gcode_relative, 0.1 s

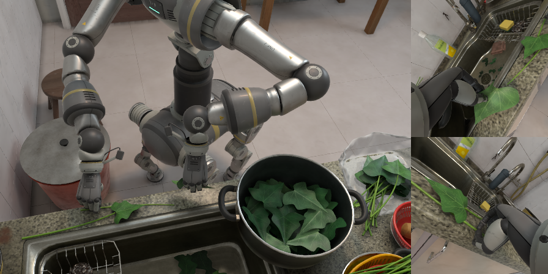R 672 258 -1, 15 16 -98, 67 71 22, 0, tips 14 31 90, 16 43 93, 6 38 53, -9 36 47, -18 35 43. L 466 427 92, -12 -2 -99, -77 -63 10, 0, tips 14 -32 106, 19 -42 106, 3 -41 107, -11 -39 103, -23 -39 92. Camera 867 809 951, -49 -42 -76, -69 72 5

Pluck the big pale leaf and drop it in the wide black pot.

T2 G91 G1 X0.2 Y-0.3 Z6.6
